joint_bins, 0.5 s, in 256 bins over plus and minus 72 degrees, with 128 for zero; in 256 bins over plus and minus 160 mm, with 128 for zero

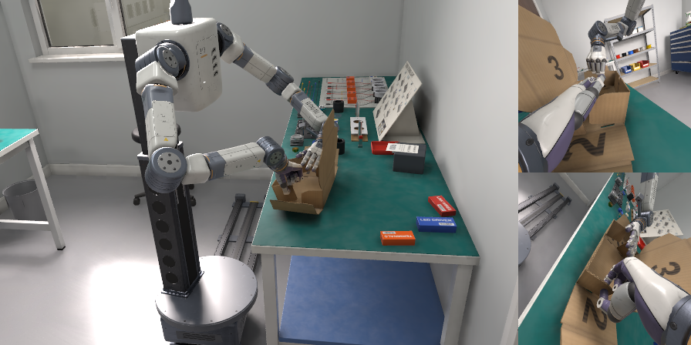R joints 27 47 -57 110 63 -50 -47, 430 -113 51, 24 0 -97, 2 100 0, 0, tips 18 37 106, 19 51 108, 6 44 64, -10 41 57, -22 41 52. L joints 39 39 -74 71 140 -60 -88, 425 98 21, -33 -51 -79, -17 86 -48, 30, tips 56 -104 74, 27 -144 97, 4 -153 102, -18 -145 97, -40 -123 85. Torso joints 790. Base. Camera 769 -1355 764, -30 84 -44, 95 31 -6

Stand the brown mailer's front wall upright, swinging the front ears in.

127 126 127 122 125 135 122 0 128 128 128 128 128 128 128 128 127 128 129 127 128 128 128 126 128 130 129 126 131 122 79 128 128 128 128 128 128 128 128 128 128 128 128 129 128 129 128 128 128 128
